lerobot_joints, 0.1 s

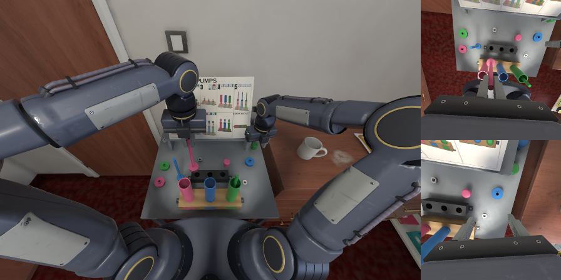R joints 0 23 8 102 -26 61 9, 445 -201 205, -1 0 -100, 24 -97 -1, 76. L joints -34 10 7 96 -16 87 45, 337 65 373, 1 0 -100, 1 -100 0, 11. Torso joints 516. Base. Camera 48 -1 744, 63 0 -78, 0 -100 0
{"right_j1.pos": -0.5, "right_j2.pos": 23.1, "right_j3.pos": 8.5, "right_j4.pos": 101.8, "right_j5.pos": -26.3, "right_j6.pos": 61.5, "right_j7.pos": 8.8, "right_grip.pos": 69, "left_j1.pos": -34.4, "left_j2.pos": 10.3, "left_j3.pos": 7.2, "left_j4.pos": 96.2, "left_j5.pos": -16.4, "left_j6.pos": 86.9, "left_j7.pos": 44.7, "left_grip.pos": 10, "t1.pos": 515.8, "forward.pos": 0.0, "left.pos": 0.0, "turn_left.pos": 0.0}

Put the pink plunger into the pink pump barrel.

{"right_j1.pos": 3.3, "right_j2.pos": 30.1, "right_j3.pos": 7.9, "right_j4.pos": 100.2, "right_j5.pos": -29.5, "right_j6.pos": 54.9, "right_j7.pos": 10.4, "right_grip.pos": 69, "left_j1.pos": -35.9, "left_j2.pos": 4.0, "left_j3.pos": 8.5, "left_j4.pos": 96.9, "left_j5.pos": -14.9, "left_j6.pos": 93.3, "left_j7.pos": 45.8, "left_grip.pos": 0, "t1.pos": 515.2, "forward.pos": 0.2, "left.pos": 0.0, "turn_left.pos": 0.0}
